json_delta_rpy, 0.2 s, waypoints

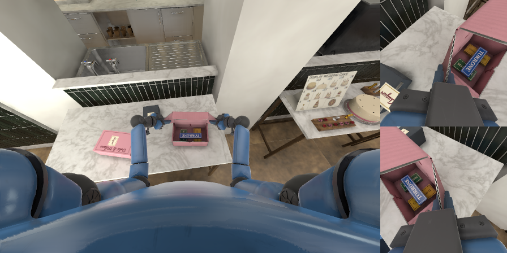R 551 -147 143, 47 57 -68, 82 -57 9, 7. L 553 148 143, 46 -58 -67, -83 -55 -9, 7. Base. Head 0 60. Camera 97 0 866, 50 0 -87, 0 -100 0

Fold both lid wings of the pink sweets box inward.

{"right": {"position": {"x": -7.0, "y": 5.8, "z": -1.5}, "rotation": {"roll": 1.6, "pitch": -0.8, "yaw": -12.0}, "grip": 0.05}, "left": {"position": {"x": -7.8, "y": -5.7, "z": -1.5}, "rotation": {"roll": -1.5, "pitch": -0.4, "yaw": 12.5}, "grip": 0.05}, "base": {"forward": 0.0, "left": 0.1, "turn_left": 0.0}, "head": {"pan": -0.2, "tilt": 0.0}}
